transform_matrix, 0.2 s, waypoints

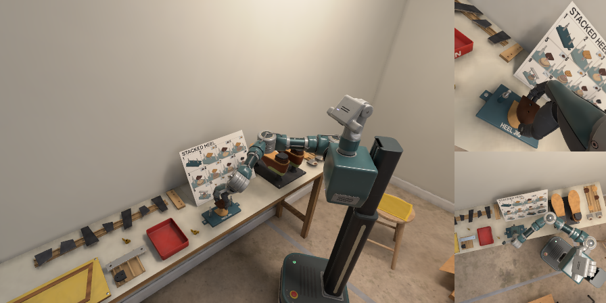R 572 124 75, 0 -1 -100, 78 -62 0, 53, tips 15 11 124, 23 78 125, 7 78 125, -10 42 56, -22 42 51. Base. Camera 340 989 937, 20 -82 -53, -97 -24 1
matrix: 0.624 0.782 -0.005 0.572 0.782 -0.624 -0.009 0.124 -0.010 0.002 -1.000 0.075; gripper: 0.053; thumb: 0.015 0.011 0.124; index: 0.023 0.078 0.125; middle: 0.007 0.078 0.125; ring: -0.010 0.042 0.056; little: -0.022 0.042 0.051
base: 0.000 0.000 0.000

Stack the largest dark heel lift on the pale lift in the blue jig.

matrix: 0.623 0.782 -0.005 0.570 0.782 -0.623 -0.009 0.123 -0.011 0.002 -1.000 0.074; gripper: 0.038; thumb: 0.016 0.024 0.123; index: 0.023 0.072 0.125; middle: 0.006 0.072 0.124; little: -0.021 0.041 0.051
base: 0.001 0.000 0.000
